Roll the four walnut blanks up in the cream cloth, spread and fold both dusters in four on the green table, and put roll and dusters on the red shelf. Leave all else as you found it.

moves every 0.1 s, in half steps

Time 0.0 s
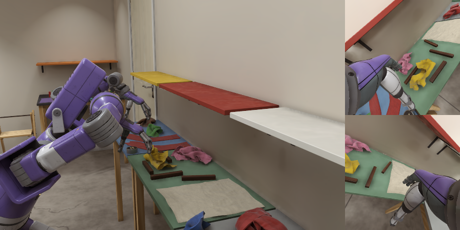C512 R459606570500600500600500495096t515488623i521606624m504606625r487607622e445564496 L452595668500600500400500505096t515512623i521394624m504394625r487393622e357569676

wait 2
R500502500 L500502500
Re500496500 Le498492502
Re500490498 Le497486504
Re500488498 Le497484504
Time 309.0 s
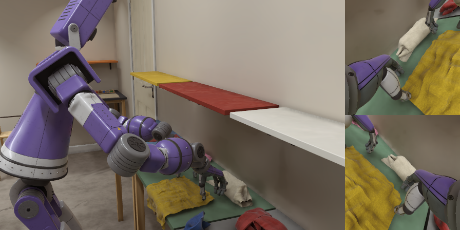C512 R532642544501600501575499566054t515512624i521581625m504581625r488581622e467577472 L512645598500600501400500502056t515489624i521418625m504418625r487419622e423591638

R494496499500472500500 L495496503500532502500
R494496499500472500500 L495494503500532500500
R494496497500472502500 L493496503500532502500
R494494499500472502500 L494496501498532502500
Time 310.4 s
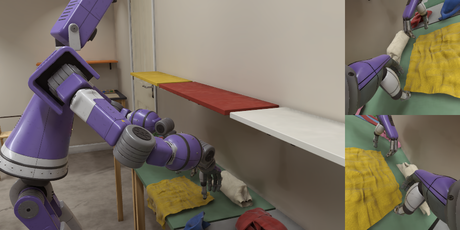C512 R529640544500600501544500590054t515512624i521581625m504581625r488582622e471571471 L510643599499600500410499544055t515488624i521418626m504418625r487418622e425583647

hold
hold
hold
R502504500t500495500i500505500m500506500r500505500 L500504500500498500500t500501500
R504508501 L498506500500494500500
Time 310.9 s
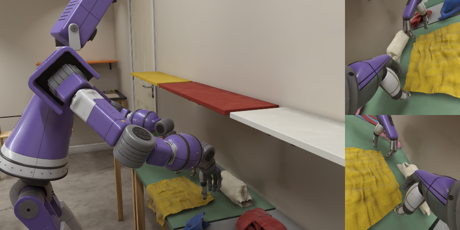C512 R529640544500600501544500590056t515511624i521582625m504582625r488583622e471571471 L509643599499600500410499544055t515488624i521418626m504418625r487418622e424584647

R506514501t500495500 L498508502500488500500e496504499
R508516500i500502500r500502500 L498508502500484500500
R508516501 L498510502500484500500
R508516501 L496510499500488500500
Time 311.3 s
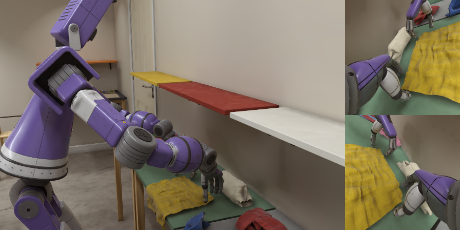C512 R531643544500600501544500590064t515507624i521586625m504587625r487587622e471572473 L509645599499600500407499536055t515488624i521418626m504418625r487418622e423585646

R504514501 L496510501500492498500
R502514498498500500500 L498510502
R500512500 L500510500500498500500
R500514500 L500512500
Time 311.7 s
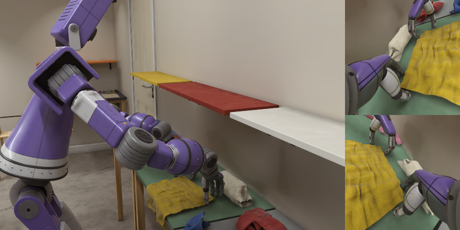C512 R531646544500600500544500590065t515507624i521587625m504587625r487587622e471574475 L508647599500600500405500531055t515488624i521418626m504418625r487418622e422587645

R500510500 L500510500
R500508500
L500506500
hold
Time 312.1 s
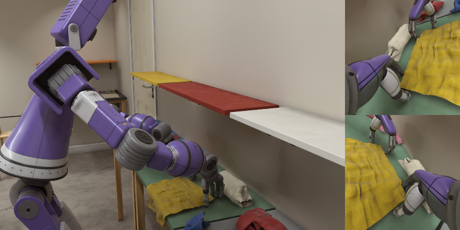C512 R531648544500600500544500590065t515507624i521587625m504587625r487587622e471574475 L509648599500600500405500531054t515488624i521419625m504419625r487418622e422587645

hold
Rt500503500i500498500m500497500r500498500 Lt500497500i500503500m500502500r500503500
Rt500509500i500492500m500492500r500492500 Lt500491500i500508500m500508500r500508500
Rt500512500i500488500m500488500r500488500 Lt500488500i500512500m500512500r500512500
Rt500512500i500488500m500488500r500488500 Lt500488500i500512500m500512500r500512500
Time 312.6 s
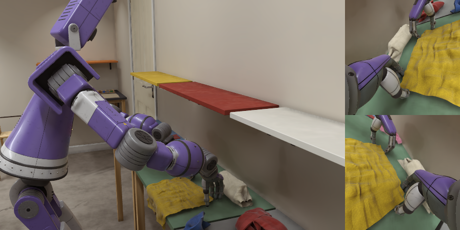C512 R531648544500600500544500590047t515515624i521578626m504577625r487578622e471574475 L509648599500600500405500531038t515480624i521426626m504428625r487428622e422587645

Rt500510500i500488500m500488500r500488500 Lt500490500i500508500m500505500r500505500
Rt500510500i500489500m500490500r500493500 Lt500498500i500506500m500505500r500504500
Rt500509500i500494500m500495500r500494500 Lt500497500i500506499
Rt500504500i500495500m500497500r500496500 Lt501500500i500503499m501500500r500505500
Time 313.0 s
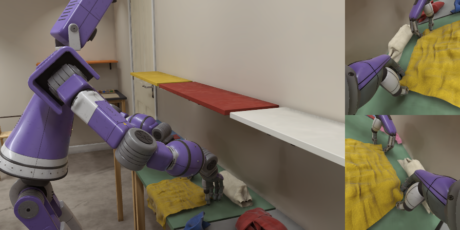C512 R531648544500600500544500590027t515525625i521567626m504567625r487568622e471574475 L509648599500600500405500531027t515474624i521432626m504434625r487433622e422587645

Rt500500499i500498500r500496500 Lt501494499i500505499m500501500r500505500
R500502502t500505499i500495499m500497500r500493500 L498506502t501491498i500506499m500502499
Rt501510498i500493498m500496499r500493500 Lt501489498i499507499
Rt501512498i500493498 Lm500503499r500502500
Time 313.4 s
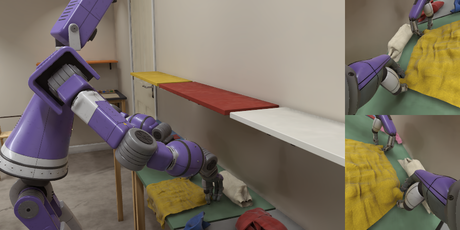C512 R531648544500600500544500590016t516531623i521561624m504563625r487560622e471574475 L509648599500600500405500531014t516465622i521437625m504436624r487438622e422587645

Ri500495499m500497499 Lt500495499i500504499r500502500
Rt500502500i500498500r500498500 Lt500499500m500502500r500503500
Rt499498501i500500501r500498500 Lt500502500i500501500
Rt499497501m500499501r500497500 Lt499504501i500500501m500500501
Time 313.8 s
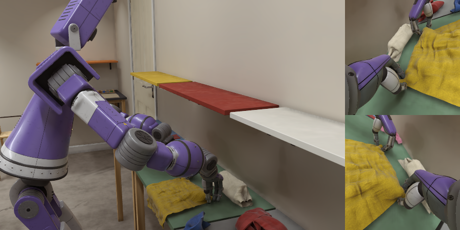C512 R531648544500600500544500590010t516535623i521559625m504561624r487558622e471574475 L509648599500600500405500531010t516464622i521439624m504438624r487441622e422587645

R498500502t499497501 L498504500t499504502i500499501r500501500
Rr500498500 L498504500t500504502
Ri500499500m500499500r500498500 Lt500502501r500502500
Lm500501500
Rt500499500
R498502500
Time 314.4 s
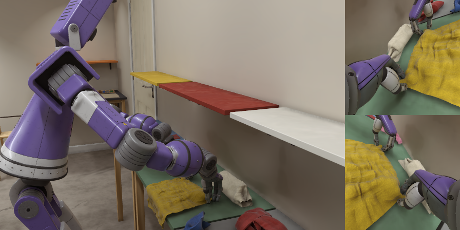C512 R531648544500600500544500590011t515533624i521559625m504560625r487555622e471574475 L509648599500600500405500531012t515466623i521439625m504438625r487443622e422587645

L498504498t500503501
hold
R498502502
Lr500501500
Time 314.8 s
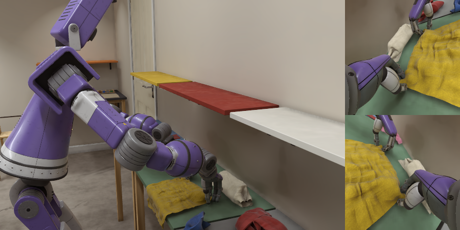C512 R531648544500600500544500590011t515533624i521558625m504560625r488554622e471574475 L509648599500600500405500531012t515466624i521439625m504439625r487443622e422587644

hold
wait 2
Rt501503500i500498500m500499500 Lt501499500i500502500m500501500
Rt501507498i500496499m500497499 Lt501494498i500504499m500502499
Rt501509498i500495499 Lt501493498i500505499m500503499
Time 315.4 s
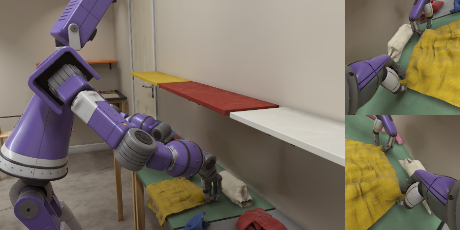C512 R530648544500600500544500590005t515536623i521556625m504558625r488554622e471574475 L508648599500600500405500531008t515463623i521441624m504440624r487444622e422587644

Rm500497499r500499500 Lt501493498
L498504500
Rt500503499i499497499m500498500r500498500 Li500502500r500501500
hold
Li500502500m500501501
Rt500504499m500499500 Lt500498500i500503499m500502500r500501500
Rr500499500
Ri500496499 Lr500501500
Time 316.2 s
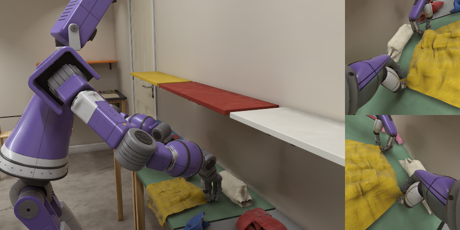C512 R530648544500600500544500590000t515540622i521555625m504555624r487552622e471574475 L508648599500600500405500531001t516459622i521444624m504443624r487446622e422587644

Rm500499500 Lt500497499i500503499r500501500
Lm500502500r500501500
Rr500499500
Rt500505499i500496499
hold
Rm500499500
Ri500495498m500498499r500499500
R502500500t500505498 L502502500r500501500
R504496501500502498500 L506500503500500498500
R508492500503502494500 L511496504501502496500
